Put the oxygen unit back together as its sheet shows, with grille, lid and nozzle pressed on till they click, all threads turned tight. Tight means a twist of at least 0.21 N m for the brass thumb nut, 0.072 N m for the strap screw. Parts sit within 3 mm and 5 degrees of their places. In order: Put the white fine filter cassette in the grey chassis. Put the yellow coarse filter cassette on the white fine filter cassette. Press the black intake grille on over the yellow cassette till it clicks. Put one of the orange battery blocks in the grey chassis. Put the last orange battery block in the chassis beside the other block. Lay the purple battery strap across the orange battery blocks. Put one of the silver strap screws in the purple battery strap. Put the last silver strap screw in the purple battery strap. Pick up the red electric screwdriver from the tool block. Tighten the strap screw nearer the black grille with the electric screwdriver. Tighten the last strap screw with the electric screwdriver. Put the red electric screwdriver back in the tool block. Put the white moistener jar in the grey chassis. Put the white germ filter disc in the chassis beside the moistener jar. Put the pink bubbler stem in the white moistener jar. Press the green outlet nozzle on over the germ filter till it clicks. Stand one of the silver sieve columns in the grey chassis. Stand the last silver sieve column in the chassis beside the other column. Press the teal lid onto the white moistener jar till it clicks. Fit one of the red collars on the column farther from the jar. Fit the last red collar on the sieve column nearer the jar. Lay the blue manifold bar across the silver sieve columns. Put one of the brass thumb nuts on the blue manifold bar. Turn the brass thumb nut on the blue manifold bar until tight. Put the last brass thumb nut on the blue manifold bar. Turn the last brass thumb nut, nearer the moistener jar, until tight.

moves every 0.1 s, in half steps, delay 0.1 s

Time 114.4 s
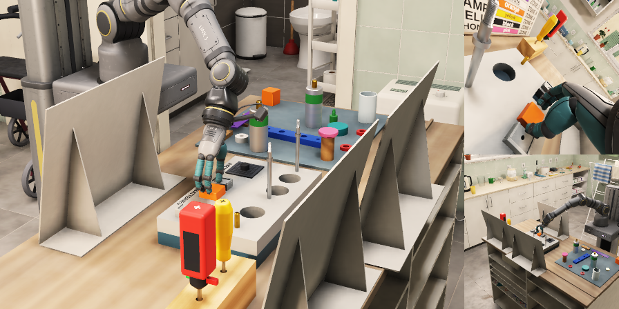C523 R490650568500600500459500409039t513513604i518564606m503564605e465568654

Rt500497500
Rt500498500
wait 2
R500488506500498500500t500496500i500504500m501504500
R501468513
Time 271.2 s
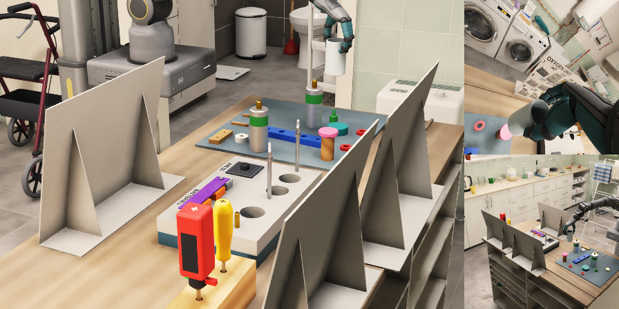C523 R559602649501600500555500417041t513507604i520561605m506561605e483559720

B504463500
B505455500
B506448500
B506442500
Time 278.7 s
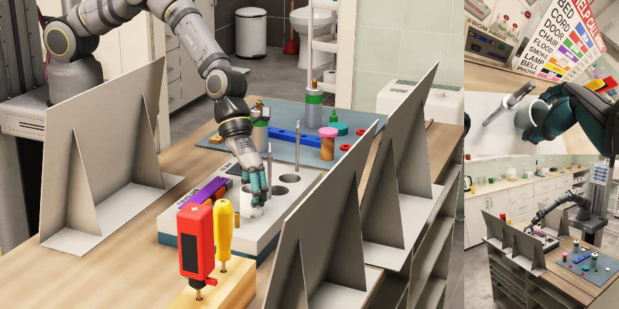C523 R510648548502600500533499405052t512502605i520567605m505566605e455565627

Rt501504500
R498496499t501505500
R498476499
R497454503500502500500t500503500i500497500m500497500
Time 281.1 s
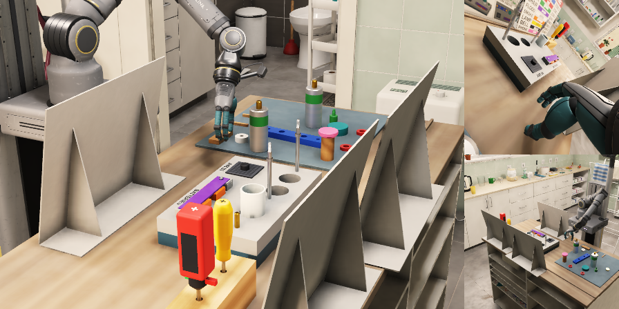C523 R495651641501600499473500404046t513510605i520568605m505568605e441558692

R526526632502494501500
R530526627502490501500
R532528613502488501500
R528530594502488501500
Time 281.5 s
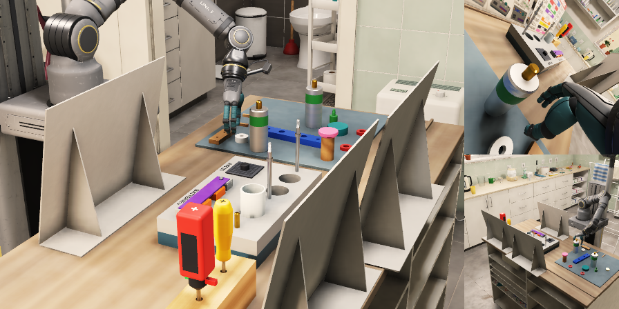C523 R499655662501600500477500403046t513510605i520568605m505568605e439563698

R521530564
R514530535
R507524516
R503518503503498499500
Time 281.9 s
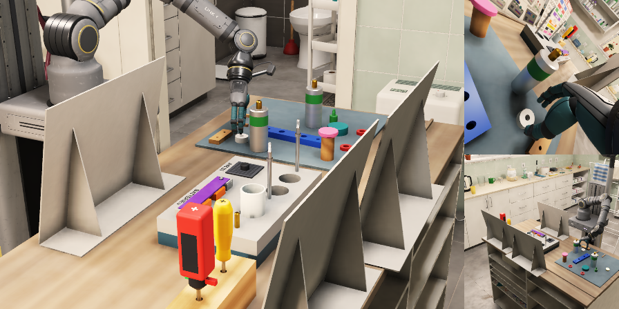C523 R503660673500600500481500402046t513510605i520568605m505568605e440569701

hold
R501504498
hold
hold
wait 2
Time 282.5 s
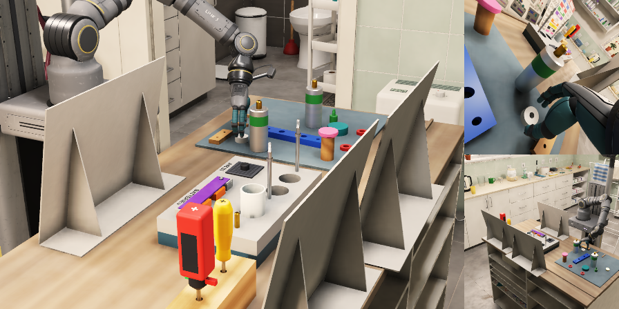C523 R503662673501600501481501402046t513510605i520568605m505568605e440570702

hold
hold
R500500496
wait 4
R501508498497500501500
R501518498
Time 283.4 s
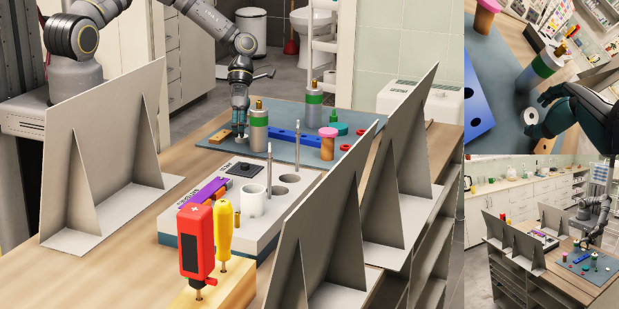C523 R503662673501600501481501402046t513510605i520568605m505568605e440570702

R501526498
R501528498
R501520498
hold
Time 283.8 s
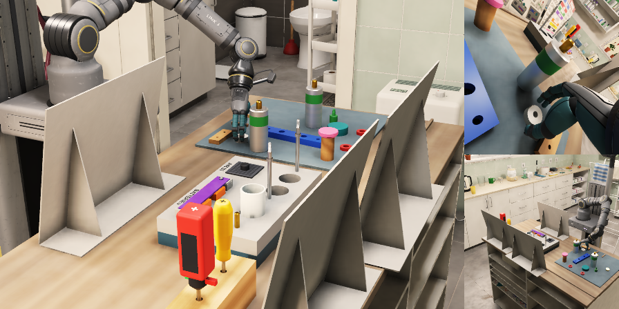C523 R503666673500600500481500402046t513510605i520568605m505568605e442573702

hold
Rt500503500i500497500m500497500
Rt500505500i500495500m500495500
Rt500505500i500495500m500495500
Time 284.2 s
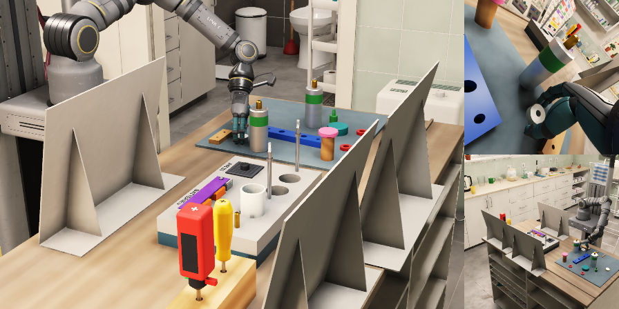C523 R503667673500600500481500402045t513510605i520568605m505568605e442574702

Rt500505500i500495500m500495500
Rt500504500i500495500m500495500
Rt500504500i500495500m500495500
Rt500504500i500495500m500495500
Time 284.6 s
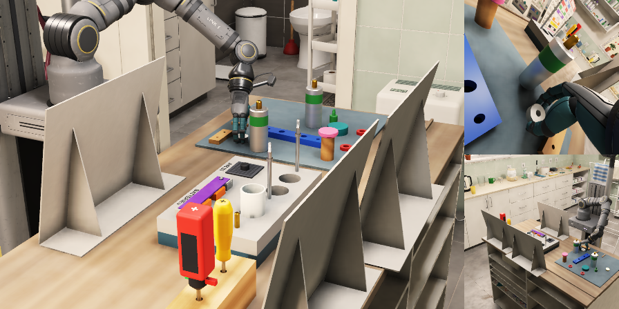C523 R503667673500600500481500402033t513516605i520561605m505561605e442574702

Rt500500499i500499500m500495500
Rt500504499i500498499m500499499
Rt501511498i500496499m500497499
Rt501517497i499493499m500495498
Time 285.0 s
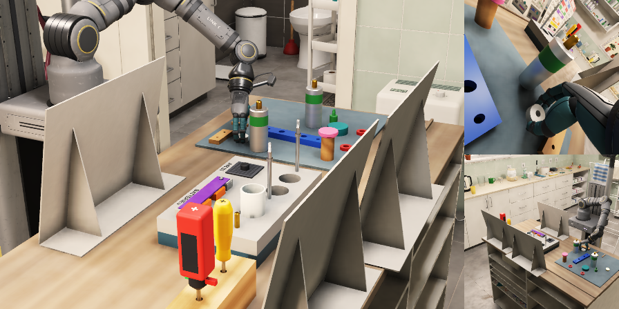C523 R503667673500600500481500402030t513516604i520559605m505558605e442574702

Rt501517496i499492498m500493497
Rt501516496i499491498m500492497
Rt501516496i499490497m500491497
Rm500492498
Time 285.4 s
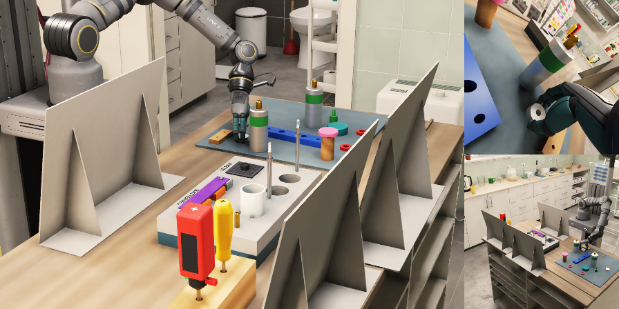C523 R503667673500600500481500402027t513519604i520559605m505558605e442574702

Ri499491498
hold
hold
R498476493
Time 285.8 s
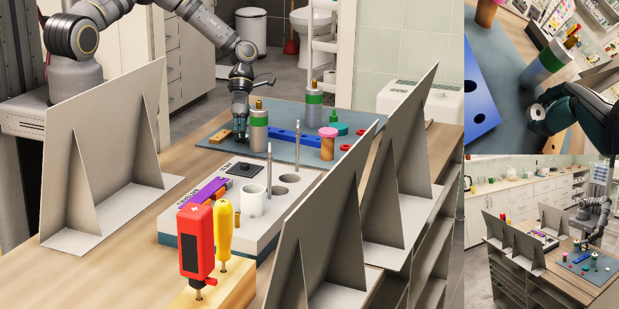C523 R503667673500600500481500402027t513519604i521558605m506558605e442574702

R493452484500498500500
R482436457500494500500
R469436424500488500500
R464444394500484500500
